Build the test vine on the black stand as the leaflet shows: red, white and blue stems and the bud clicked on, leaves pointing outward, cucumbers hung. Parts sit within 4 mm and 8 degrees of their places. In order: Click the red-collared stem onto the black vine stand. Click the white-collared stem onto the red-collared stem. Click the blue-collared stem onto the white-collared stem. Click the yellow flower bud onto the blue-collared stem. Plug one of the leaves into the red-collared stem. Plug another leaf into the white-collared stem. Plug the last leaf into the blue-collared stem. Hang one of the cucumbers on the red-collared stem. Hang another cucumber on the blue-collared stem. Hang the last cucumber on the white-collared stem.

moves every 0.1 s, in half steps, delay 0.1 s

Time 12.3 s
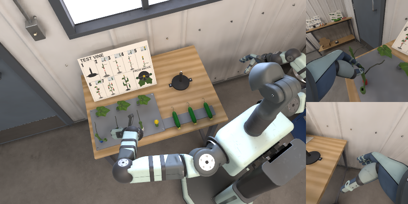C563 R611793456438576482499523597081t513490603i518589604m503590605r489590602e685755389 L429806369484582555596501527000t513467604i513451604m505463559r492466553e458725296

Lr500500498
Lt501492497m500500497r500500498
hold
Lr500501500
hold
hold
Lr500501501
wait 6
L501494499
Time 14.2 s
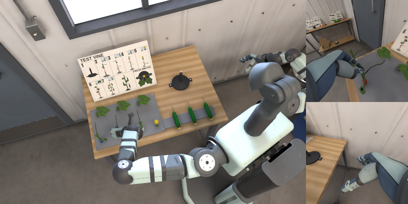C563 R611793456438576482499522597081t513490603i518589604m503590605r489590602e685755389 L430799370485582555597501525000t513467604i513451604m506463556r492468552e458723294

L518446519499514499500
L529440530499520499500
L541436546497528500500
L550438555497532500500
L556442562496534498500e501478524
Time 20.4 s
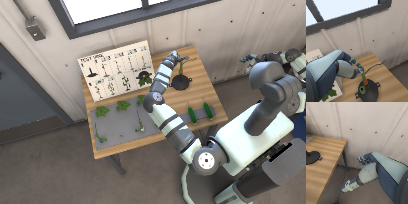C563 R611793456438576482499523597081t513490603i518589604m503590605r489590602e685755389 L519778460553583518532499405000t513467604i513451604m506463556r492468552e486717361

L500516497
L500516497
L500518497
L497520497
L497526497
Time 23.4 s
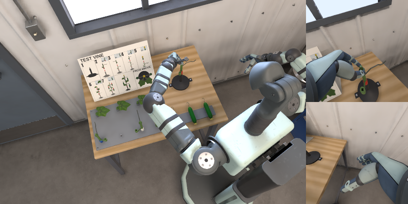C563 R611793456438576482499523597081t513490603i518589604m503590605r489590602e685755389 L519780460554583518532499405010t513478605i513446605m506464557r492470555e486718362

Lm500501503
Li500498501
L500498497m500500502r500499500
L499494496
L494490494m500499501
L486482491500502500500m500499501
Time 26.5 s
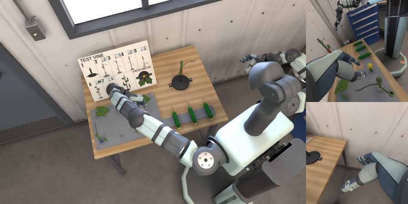C563 R611793456438576482499523597081t513490603i518589604m503590605r489590602e685755389 L462794388516589457407500464013t513479605i513442606m506463562r492466555e471725347

L482516470500518500500
L492512480499510499500
hold
L502502496500502500500
hold
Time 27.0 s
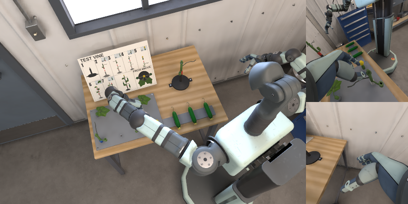C563 R611793456438576482499523597081t513490603i518589604m503590605r489590602e685755389 L459797384513588455404500473013t513479605i513442606m506463562r492466555e471728348

hold
L500498497
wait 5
L503500497
hold
L500500497
hold
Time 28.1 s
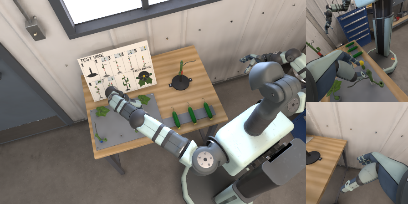C563 R611793456438576482499523597081t513490603i518589604m503590605r489590602e685755389 L459797384513588455404500473013t513479605i513442606m506463562r492466555e471728348

hold
L500506494
L502512490
L502522484
L500528483503502500500
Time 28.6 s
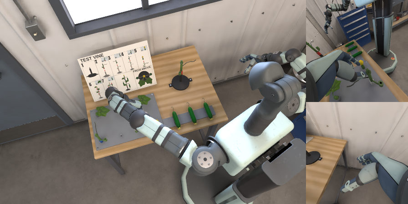C563 R611793456438576482499523597081t513490603i518589604m503590605r489590602e685755389 L459799383512588455404500473013t513479605i513442606m506463562r492466555e471729347

L502530482
L503526483
L502518487
L502512490
hold
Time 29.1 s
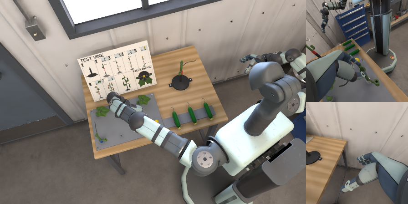C563 R611793456438576482499523597081t513490603i518589604m503590605r489590602e685755389 L460806380512589455403500474013t513479605i513442606m506463562r492466555e470731346

hold
hold
Lt500496500i500505500
Lt500494500i500507500
Li500507500
Lt500494500i501507500
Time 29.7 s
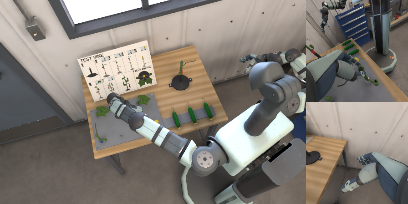C563 R611793456438576482499523597081t513490603i518589604m503590605r489590602e685755389 L460806380512589455403500474006t513474605i513448606m506463562r492466555e470731346

Lt500495500i501507500
Lt500495499i501507499
Lt500494500i501507499
Lt500495498i501506498
Lt501491497i502510497m500500498r500499498
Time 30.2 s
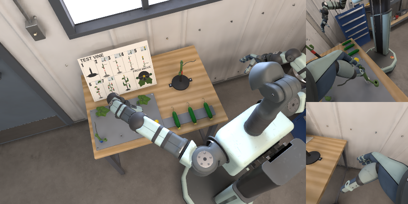C563 R611793456438576482499523597081t513490603i518589604m503590605r489590602e685755389 L460806380512589455403500474000t513470605i514453606m506463562r492466555e470731346

Lt501489495i502512495m500500497r500500497
Lt501489496
Lt501488496i501512495m500500497r500500498
Li501512496r500500498
hold
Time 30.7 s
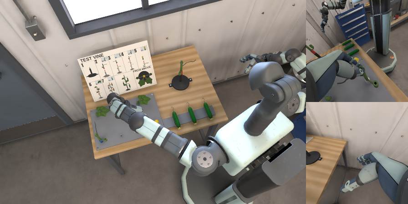C563 R611793456438576482499523597081t513490603i518589604m503590605r489590602e685755389 L460806380512589455403500474000t512470604i514454606m506463558r492466552e470731346

Lt502489497m500500497r500500498
Lr500501500
hold
hold
Lr500501501
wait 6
L500496497
L500490497
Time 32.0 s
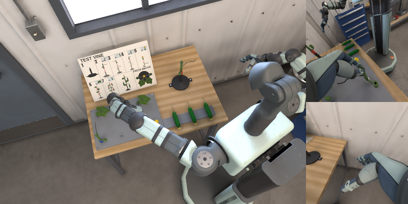C563 R611793456438576482499523597081t513490603i518589604m503590605r489590602e685755389 L460806380512589455403500474000t513470605i514454606m506463555r492468552e470731346

L501480499e500480503
L503472500500498500500
L507464507500494500500
L510458516499488499500
L518454530499480499500
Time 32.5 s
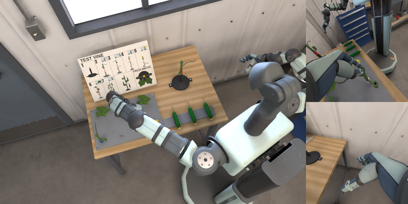C563 R611793456438576482499523597081t513490603i518589604m503590605r489590602e685755389 L461800381514589456404500471000t513470605i514454606m506463555r492468552e470724346

L526452545497472497500
L534450559496468498500
L539450567494464497500
L543452572494462497500
L543454572496462498500
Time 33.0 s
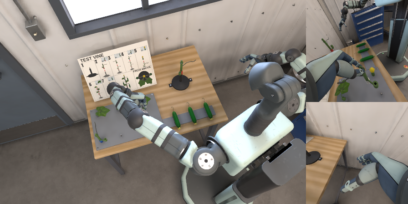C563 R611793456438576482499523597081t513490603i518589604m503590605r489590602e685755389 L470786398529586459418500443000t513470605i514454606m506463555r492468552e471720346

L545454570496462498500
L548454571496462498500
L546456569497464500500
L546454569497462500500
L549454566497462500500
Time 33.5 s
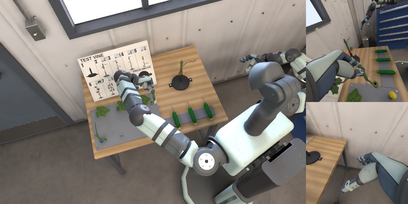C563 R611793456438576482499523597081t513490603i518589604m503590605r489590602e685755389 L483774418543585468442498419000t513470605i514454606m506463555r492468552e474715348

L548454565499462501500e514486512
L549454563497462503500
L551454559497462503500
L552454558498462504500
L551454556500462503500
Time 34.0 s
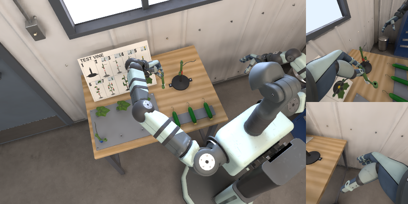C563 R611793456438576482499523597081t513490603i518589604m503590605r489590602e685756389 L495764434550585480470495405000t513470605i514454606m506463555r492468552e477709350

L551456554501462504500
L551456551501462504500
L553456547501462504500
L551458545501462504500
L551462542503462506500
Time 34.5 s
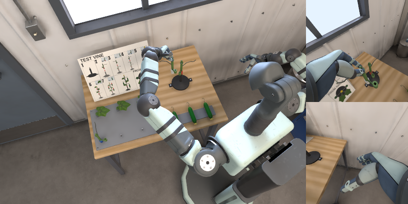C563 R611793456438576482499523597081t513490603i518589604m503590605r489590602e685755389 L508752449550586498504495400000t513470605i514454606m506463555r492468552e485703354

L550466538503464506500
L542474529501466504500
L533480523503472503500
L522490512503480503500
L511494506501488501500
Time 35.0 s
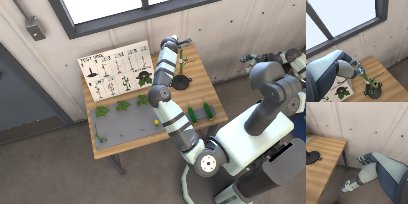C563 R611793456438576482499523597081t513490603i518589604m503590605r489590602e685755389 L519745459545588514533498406000t513470605i514454606m506463555r492468552e494698359

hold
L500500497
hold
hold
hold
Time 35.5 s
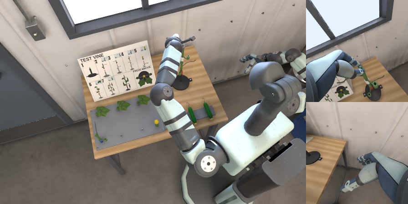C563 R611793456438576482499523597081t513490603i518589604m503590605r489590602e685755389 L520745460545588516537498407000t513470605i514454606m506463555r492468552e495697359

hold
hold
L497498497503498500500
L496500498503496500500
L496500498
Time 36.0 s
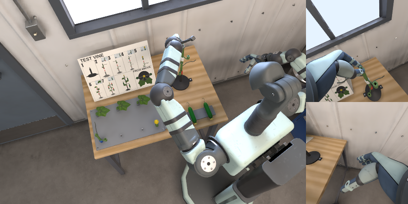C563 R611793456438576482499523597081t513490603i518589604m503590605r489590602e685755389 L520745460544588517537499407000t513470605i514454606m506463555r492468552e494697359

L497502500501498499500
L497502500
L499504499
L499504496
L500506494
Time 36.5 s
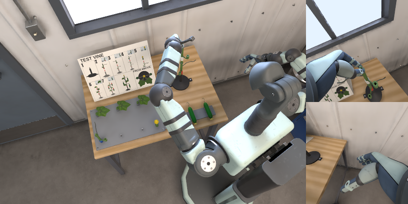C563 R611793456438576482499523597081t513490603i518589604m503590605r489590602e685755389 L519747460545588518539499408000t513470605i514454606m506463555r492468552e494698359

L499506496
L500506497
L500506497
L500504497
hold
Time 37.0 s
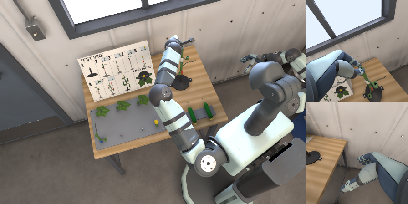C563 R611793456438576482499523597081t513490603i518589604m503590605r489590602e685755389 L520748460545588518539499408000t513470605i514454606m506463555r492468552e493699360

hold
hold
L499502496
L499508496
L500512497
L500516497
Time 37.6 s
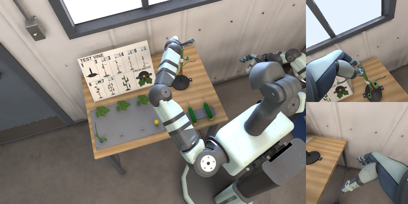C563 R611793456438576482499523597081t513490603i518589604m503590605r489590602e685755389 L519751460545588518539499408000t513470605i514454606m506463555r492468552e493700360

L502516496
L499516496
L499516496
L499520496
L499528496
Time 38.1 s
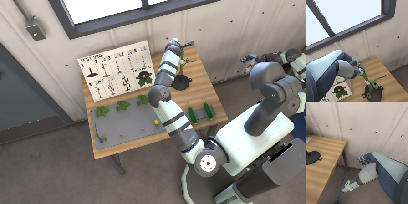C563 R611793455438576482499522597081t513490603i518589604m503590605r489590602e685755389 L520753460545587519539500408000t513470605i514455606m506463555r492468552e492701360

L499532499
L499536499r500501501e496522507
L500536497
L500536497496498501500
Lt500493498i501507498r500501501
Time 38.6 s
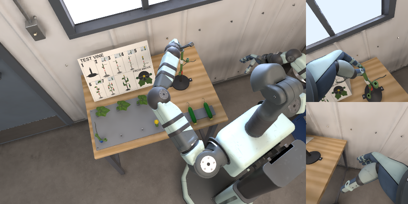C563 R611793455438576482499522597081t513490603i518589604m503590605r489590602e685755390 L519754460545587520539501408000t515470605i515455606m506463555r492469552e491703360

L500530500
L500524500
L503514500
L501504499
L501496499
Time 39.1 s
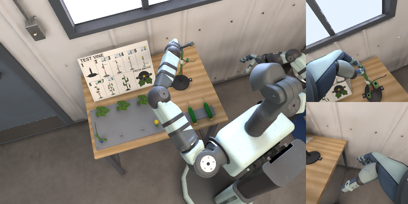C563 R611793456438576482499523597081t513490603i518589604m503590605r489590602e685755390 L519754460545587519539500408000t515471605i515455606m506463555r492470553e492702360

L503492497r500501501
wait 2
Lt502491498r500501501
L500496497
Lt502494499i500504499
Lt500498499i500501499
Lt500500499i500499500r500499499
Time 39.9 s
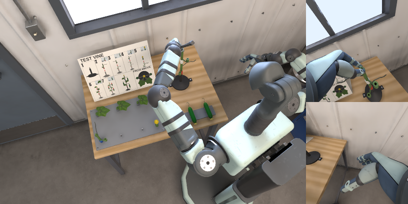C563 R611793456438576482499523597081t513490603i518589604m503590605r489590602e685755389 L519753460544588518539499408000t513472605i515455606m506463555r492471555e492701360

Lt500501499
hold
Lt501500500i500498500
Lt501502500i500495500
Lt501506500i499489499m500500502r500499501
Lt500508499i498483497m500500505r500497501
Lt499507500i498488498
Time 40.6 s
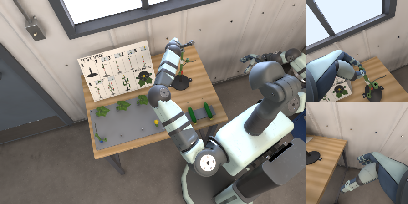C563 R611793456438576482499523597081t513490603i518589604m503590605r489590602e685755389 L520753460544588519539500408010t514479605i514447605m506463557r492469555e492701360

Lt499502500i498494500m500500504r500497501
Li499500501m500500503
Lt500497500
L499494496t500498500
L494490494i500501500
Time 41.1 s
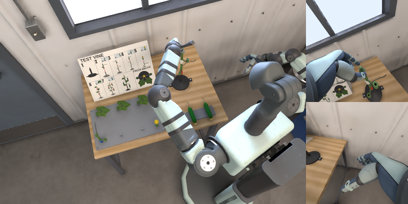C563 R611793456438576482499523597081t513490603i518589604m503590605r489590602e685755389 L519753460544588518539499408014t513480605i513441605m506463562r492466556e492701360

L488482490
L478478485500496500500
L465478475500492500500
L451486463500488500500
L435500449500482500500
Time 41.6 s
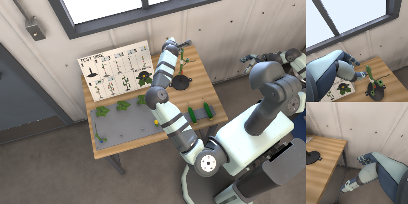C563 R611793456438576482499523597081t513490603i518589604m503590605r489590602e685755389 L512748456543588521544499410014t513479605i513442605m506463562r492466556e488698355

L424510440500478500500
L418518434499476499500e448508445
L417526433499476499500e450512445
L417530433499474499500e453514442
L418528434497474500500e459514445
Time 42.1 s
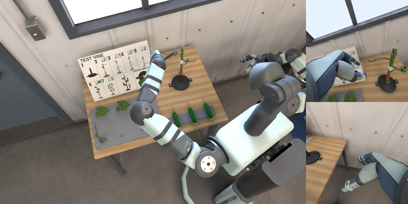C563 R611793456438576482499523597081t513490603i518589604m503590605r489590602e685756389 L491754440539587529562498422014t513479605i513442605m506463562r492466556e474699339

L420530433497474500500
L420532433500474500500
L420532430500474500500
L420532430500474500500
L420534430500474500500
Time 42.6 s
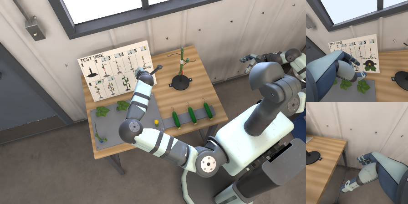C563 R611793456438576482499523597081t513490603i518589604m503590605r489590602e685755389 L468763421530587538581498441014t513479605i513442605m506463562r492466556e465704323

L423534430500474500500
L424534429500472500500
L424534429500472500500e483530444
L424534429500472500500e484536443
L425534427501472501500e489534447
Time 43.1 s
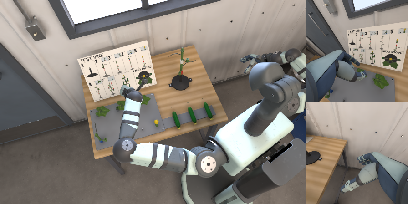C563 R611793456438576482499523597081t513490603i518589604m503590605r489590602e685755389 L449772405521587544592497461014t513479605i513442605m506463562r492466556e460711308

L428534427501472501500e493528446
L427536426503472500500
L428536425503472500500
L430536426504472502500
L431536425504472502500
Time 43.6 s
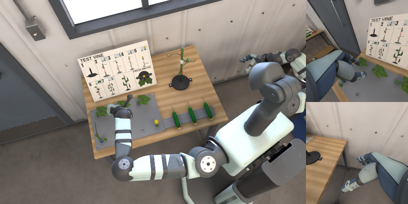C563 R611793456438576482499522597081t513490603i518589604m503590605r489590602e685755389 L430781386509586550599498485014t513479605i513442605m506463562r492466556e459719293

L433534423504472502500
L433534423504472502500
L435536423504472502500
L438538426506472503500
L441538429507472502500
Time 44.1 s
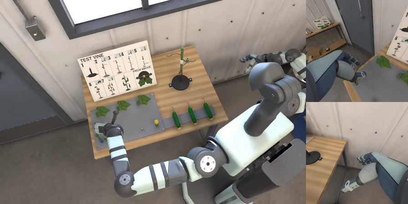C563 R611793456438576482499522597081t513490603i518589604m503590605r489590602e685755389 L412791366495584554599500511014t513479605i513442605m506463562r492466556e461726282

L451532442507476502500
L462528454504480502500
L477518473503486503500
L488512484501490501500
hold
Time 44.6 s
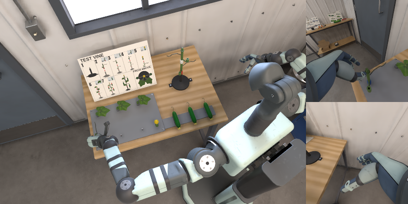C563 R611793456438576482499522597081t513490603i518589604m503590605r489590602e685755389 L402798356484582555596500527014t513479605i513442605m506463562r492466556e462729279

hold
hold
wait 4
L501498501
hold
hold
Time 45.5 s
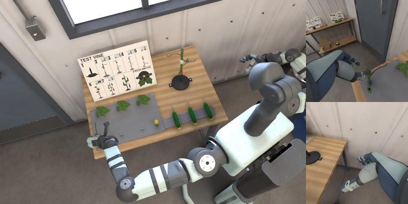C563 R611793456438576482499522597081t513490603i518589604m503590605r489590602e685755389 L402798356484582555596500527014t513479605i513442605m506463562r492466556e462728280

hold
L501504501
L500512506
L498522513
L497528517
L495526518
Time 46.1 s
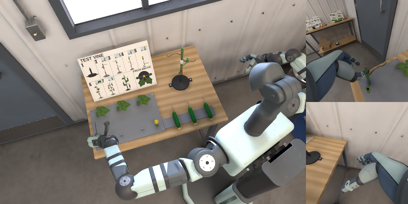C563 R611793456438576482499522597081t513490603i518589604m503590605r489590602e685755389 L402801358484582555596500527014t513479605i513442605m506463562r492466556e460728284

L495524515
L498516510
L500508506
L501502501
hold
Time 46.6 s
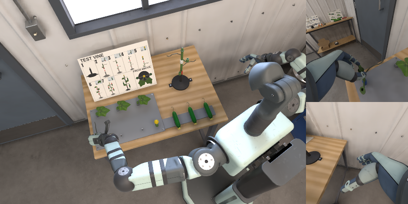C563 R611793456438576482499522597081t513490603i518589604m503590605r489590602e685755389 L401806361484582555596500527014t513479605i513442605m506463562r492466556e459728289

hold
Lt500498500i500501500
Lt500495500i500505500
Lt500495500
Lt500495500i500505500
Lt499495500i500505500
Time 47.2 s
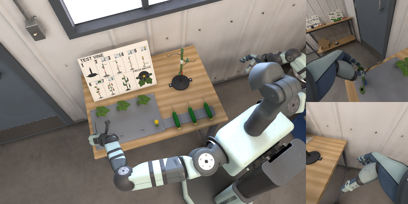C563 R611793456438576482499522597081t513490603i518589604m503590605r489590602e685755389 L401806361484582555596500527005t513474605i513447605m506463562r492466556e459728289

Lt500495500i501505500
Lt500495500i501505500
Lt500495500i501505500
Lt500497500i500503500
Lt500495498i500505498r500500499
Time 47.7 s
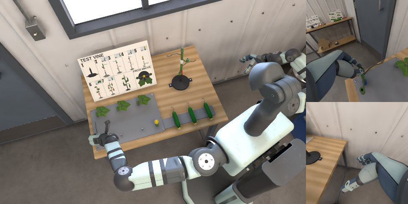C563 R611793456438576482499522597081t513490603i518589604m503590605r489590602e685755389 L401806361484582555596500527000t513469605i514452606m506463562r492466556e459728289

Lt500491496i501509496m500500497r500500497
Lt501490496i502510496
Lt501489496i502510496r500500497
Lm500500497r500500498
Lr500500498
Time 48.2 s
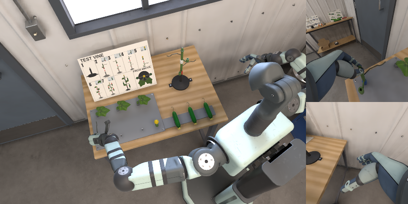C563 R611793456438576482499522597081t513490603i518589604m503590605r489590602e685755389 L401806361484582555596500527000t512468604i514453605m506463559r492466552e459728289

Lm500500497r500500498
hold
Lt502490497m500500498r500501500
hold
hold
Lr500501501
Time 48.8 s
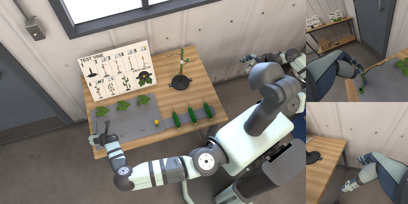C563 R611793456438576482499522597081t513490603i518589604m503590605r489590602e685755389 L401806361484582555596500527000t513468604i514453605m506463555r492468551e459728289

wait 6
L501494499
L501490499
L501482499
L503474500
L507464504500504500500
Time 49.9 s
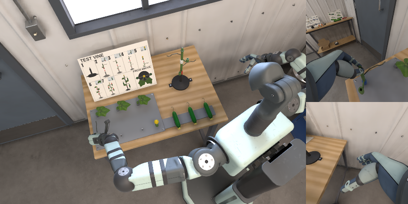C563 R611793456438576482499522597081t513490603i518589604m503590605r489590602e685755389 L401804361484582555596500527000t513468604i514453605m506463555r492468551e459728288

L512456513500510500500
L525452526500516497500
L537448542499520496500e500492500
L550446555500526494500e500488506
L558446561500530494500
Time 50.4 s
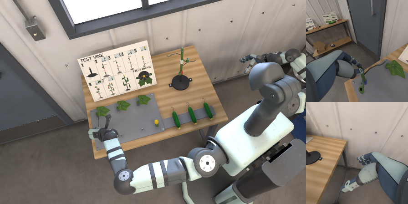C563 R611793456438576482499522597081t513490603i518589604m503590605r489590602e685755389 L407792369493582556599498515000t513468604i514453605m506463555r492468551e460725286

L563444567500530494500
L566446567500530494500
L568448565500530494500
L569448564503530494500
L571450563503528494500
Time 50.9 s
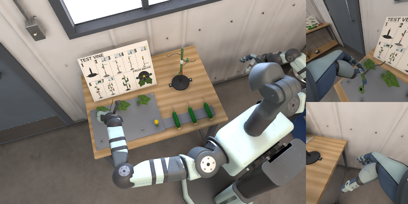C563 R611793456438576482499522597081t513490603i518589604m503590605r489590602e685755389 L424778387513582556599493487000t513468604i514453605m506463555r492468551e460718293

L571450563502528496500
L571448563502530496500
L572448561502528496500e503474541
L573448560502528496500e503480544
L575450558503528497500e506476544
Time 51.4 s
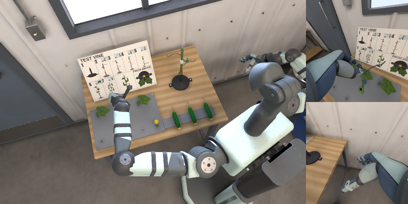C563 R611793456438576482499522597081t513490603i518589604m503590605r489590602e685755389 L443765403530580552592490462000t513468604i514453605m506463555r492468551e460711303

L574450557503526497500
L575448558501526499500
L575448556503526500500
L575448556503526500500
L576448554503526500500
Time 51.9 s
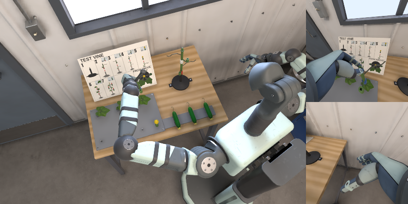C563 R611793456438576482499523597081t513490603i518589604m503590605r489590602e685755389 L464752419542579544580490441000t513468604i514453605m506463555r492468551e464702315

L578448556503524500500
L578448556503524500500
L578450553503524500500e530480557
L578448553504522502500e532482557
L576450551503522503500e538480560
